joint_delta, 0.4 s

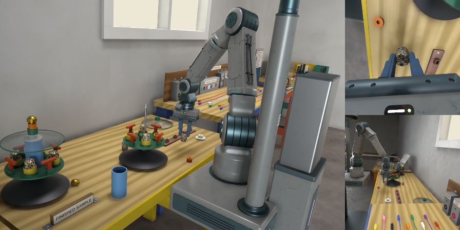R joints 60 22 37 130 -23 34 -111, 388 -174 100, 0 -1 -100, 97 26 0, 27. Torso joints 460. Base. Camera -296 884 570, 56 -78 -29, -80 -60 7

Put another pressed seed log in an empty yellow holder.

R431369558506646592697497 B500500500
